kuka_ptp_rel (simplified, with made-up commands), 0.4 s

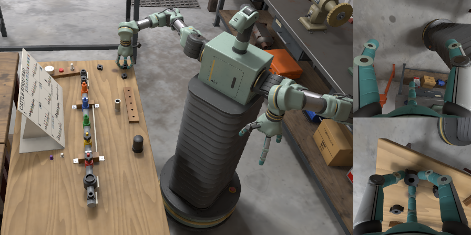R joints 102 130 -108 110 -132 102 88, 87 -629 898, 0 1 -100, 75 66 0, 30, tips 0 -25 146, 19 11 145, -19 11 146. L joints 143 58 -115 110 -103 125 -85, 380 326 1215, 0 0 -100, 0 -100 0, 142, tips 0 82 147, 71 -41 147, -71 -41 147. Torso joints 397. Base. Camera 1316 493 2154, -62 -36 -70, -60 79 13

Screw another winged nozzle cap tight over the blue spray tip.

R: PTP_REL {A1 -1.80, A2 -0.24, A3 2.40, A4 0.58, A5 0.98, A6 0.94, A7 -2.05}
R: GRIP(12.8)
R: SET_thumb({thumb_x 0.0, thumb_y 5.3, thumb_z -2.4})
R: SET_index({index_x -6.0, index_y -3.5, index_z -3.4})
R: SET_middle({middle_x 6.8, middle_y -2.9, middle_z -3.8})
